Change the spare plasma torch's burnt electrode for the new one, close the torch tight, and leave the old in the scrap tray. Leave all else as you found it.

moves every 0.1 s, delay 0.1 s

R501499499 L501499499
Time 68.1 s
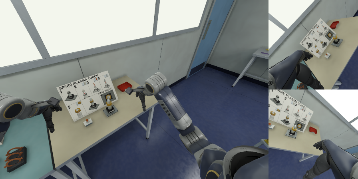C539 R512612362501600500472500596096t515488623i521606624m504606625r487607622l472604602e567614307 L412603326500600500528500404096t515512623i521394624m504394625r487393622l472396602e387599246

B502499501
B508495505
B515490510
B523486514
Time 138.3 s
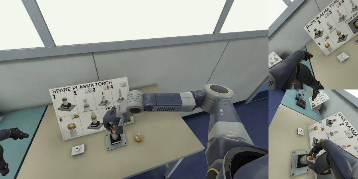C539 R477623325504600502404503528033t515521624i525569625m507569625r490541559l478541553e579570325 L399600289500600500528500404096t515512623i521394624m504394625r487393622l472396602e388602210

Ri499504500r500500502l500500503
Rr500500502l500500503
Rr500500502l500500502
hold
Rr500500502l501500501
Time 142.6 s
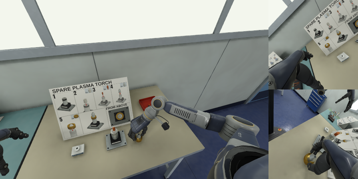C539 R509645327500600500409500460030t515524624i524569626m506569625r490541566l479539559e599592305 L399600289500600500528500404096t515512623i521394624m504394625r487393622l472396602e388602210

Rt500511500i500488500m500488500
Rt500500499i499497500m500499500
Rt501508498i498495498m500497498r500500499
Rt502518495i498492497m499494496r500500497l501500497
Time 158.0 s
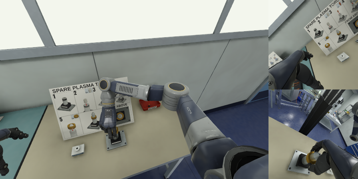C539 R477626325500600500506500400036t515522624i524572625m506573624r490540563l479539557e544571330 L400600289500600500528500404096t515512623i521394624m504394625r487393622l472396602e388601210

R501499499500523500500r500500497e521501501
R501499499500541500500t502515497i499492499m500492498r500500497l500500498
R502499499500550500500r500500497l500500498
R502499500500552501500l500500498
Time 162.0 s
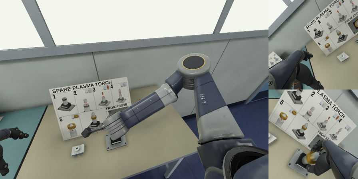C539 R477627325501600500444501583046t515516625i524577626m507577625r490540561l478540555e556542328 L399600289500600500528500404096t515512623i521394624m504394625r487393622l472396602e388602210

R502498500500452501500r500500502l500500502e541486489
R501498500500461501500r500500502
R500499500500471501500r500500502e518498495
R500499500500475501500r500500502l500500502e514503497
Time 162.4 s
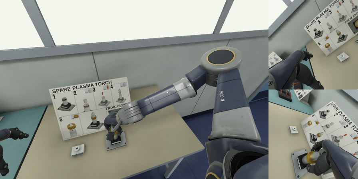C539 R477627325501600500411501545046t515516625i524577626m507577625r490540563l478540557e569537324 L399600289500600500528500404096t515512623i521394624m504394625r487393622l472396602e388602210

R501499501500476501500r500500502
R501499502501477501500r500500502e511510500
R500499501501477501500l501500501
R501499499500477500500
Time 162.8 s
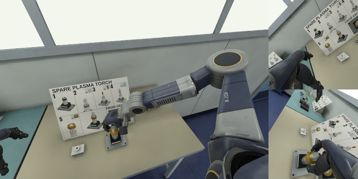C539 R477626325500600501401500511046t515516625i524577626m507577625r490540566l478540559e574542324 L399600289500600500528500404096t515512623i521394624m504394625r487393622l472396602e388601210

R501499499500477500500
R501500499500473500500e504540505
R501500499500466500500l500499500
R501500499501460500500e485533507
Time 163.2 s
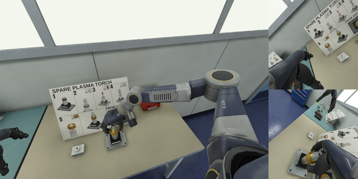C539 R477627325500600500407500462046t515516625i524577626m507577625r490540566l479539559e576560326 L399600289500600500528500404096t515512623i521394624m504394625r487393622l472396602e388602210

R500500499501455500500
R500500499500452500500e460517510
R500500499500450500500
R501500499501449500500e448500507
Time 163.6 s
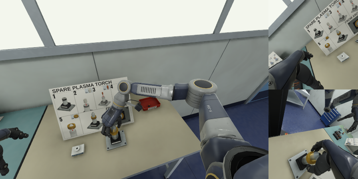C539 R477627325499600500457499410046t515516625i524577626m507577625r490540566l479539559e561568330 L399600289500600500528500404096t515512623i521394624m504394625r487393622l472396602e388602210

R501500499501449500500
R501500499501453499500e452495499
R501500499501471499500
hold
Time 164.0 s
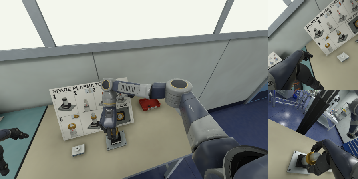C539 R477627325500600499510499400046t515516625i524577626m507577625r490540566l479539559e543567330 L400601289500600500528500404096t515512623i521394624m504394625r487393622l472396602e389602210

hold
hold
hold
Re498507500
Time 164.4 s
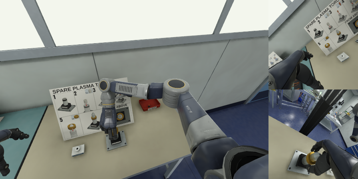C539 R477627325500600500510500400046t515516625i524577626m507577625r490540566l479539559e542567330 L399601289500600500528500404096t515512623i521394624m504394625r487393622l472396602e389602209

Re500513499
Rt500502500i500498500m500499501e500513499
Rt500511500i500490500m500491501
Rt500509500i500491500m500491500
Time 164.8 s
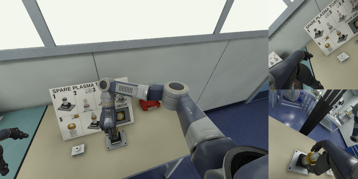C539 R477626325500600500510500400040t515519625i524574626m507575626r490540566l479539559e543571330 L400600289500600500528500404096t515512623i521394624m504394625r487393622l472396602e388601210

R501499500501501500500t500505499i500498499m500498499r500500499
R501500500501502500500t501510498i499497499m500498498r500500497l501501498
R501500500500503500500t501516496i499494498m499495497
R501499499500505500500r500500497l501500497
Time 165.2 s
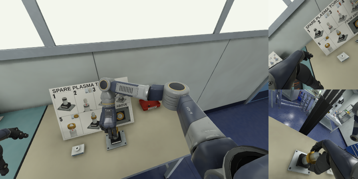C539 R477627325501600501506501400036t515522624i524573625m506573625r490540563l479540557e543571330 L399600289500600500528500404096t515512623i521394624m504394625r487393622l472396602e388601210

R501499499500520500500t501516496i499491498m500491498r500500497l500500498e518501501
R501499499500539501500r500500497l500500498
R502499499500549501500m500492498r500500497l500500498
R502499500500552501500r500500497l501501498
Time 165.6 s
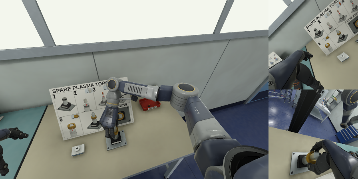C539 R477627325500600501458501409036t515522624i525572625m506573625r490540560l479539555e558573330 L400600289500600500528500404096t515512623i521394624m504394625r487393622l472396602e388602210

R501498500500552500500e549504490
R501498500500552501500t503515497r500501498l500501498e543492490
R501498500500548501500
R501498500500541501500
